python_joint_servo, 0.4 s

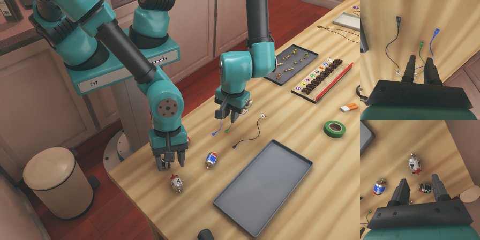R joints -16 53 106 -68 34 88, 680 -80 825, 24 -14 -96, -23 -97 9, 52. L joints 3 48 98 145 -39 -42, 609 179 813, 1 2 -100, -92 -38 -2, 22. Camera 1091 -230 1445, -63 29 -72, 48 88 -6
right.servo_j([-0.275, 0.922, 1.850, -1.186, 0.586, 1.530])
right.gripper.move(0.052)
left.servo_j([0.048, 0.831, 1.702, 2.525, -0.673, -0.727])
left.gripper.move(0.022)

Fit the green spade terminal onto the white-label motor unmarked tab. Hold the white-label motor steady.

right.servo_j([-0.269, 0.934, 1.861, -1.275, 0.564, 1.547])
left.servo_j([0.047, 0.848, 1.686, 2.537, -0.699, -0.745])
